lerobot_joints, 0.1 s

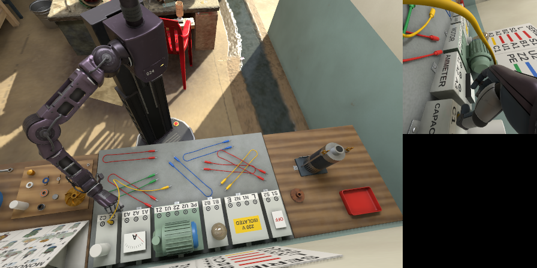R joints 53 80 -121 79 87 42 -33, 391 -504 85, 55 -35 -76, 77 56 30, 20, tips 14 16 90, 14 63 92, 5 37 62, -8 34 55, -18 33 50. Torso joints 786. Base. Camera 698 -320 1026, -31 34 -89, 70 72 3
{"j1.pos": 52.9, "j2.pos": 80.3, "j3.pos": -120.9, "j4.pos": 78.6, "j5.pos": 86.7, "j6.pos": 42.4, "j7.pos": -33.3, "grip.pos": 25, "thumb_x.pos": 13.9, "thumb_y.pos": 16.5, "thumb_z.pos": 90.1, "index_x.pos": 13.5, "index_y.pos": 62.5, "index_z.pos": 91.8, "middle_x.pos": 5.5, "middle_y.pos": 36.6, "middle_z.pos": 62.3, "ring_x.pos": -8.1, "ring_y.pos": 34.3, "ring_z.pos": 54.9, "little_x.pos": -18.1, "little_y.pos": 32.8, "little_z.pos": 50.3, "t1.pos": 785.7, "forward.pos": 0.0, "left.pos": 0.0, "turn_left.pos": 0.0}

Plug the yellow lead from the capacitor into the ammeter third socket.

{"j1.pos": 60.4, "j2.pos": 81.8, "j3.pos": -123.1, "j4.pos": 77.2, "j5.pos": 61.4, "j6.pos": 35.1, "j7.pos": 2.5, "grip.pos": 26, "thumb_x.pos": 13.9, "thumb_y.pos": 16.7, "thumb_z.pos": 90.1, "index_x.pos": 13.4, "index_y.pos": 62.5, "index_z.pos": 91.8, "middle_x.pos": 5.5, "middle_y.pos": 36.6, "middle_z.pos": 62.4, "ring_x.pos": -8.2, "ring_y.pos": 33.3, "ring_z.pos": 55.9, "little_x.pos": -17.7, "little_y.pos": 32.9, "little_z.pos": 49.9, "t1.pos": 785.7, "forward.pos": 0.0, "left.pos": 0.0, "turn_left.pos": 0.0}
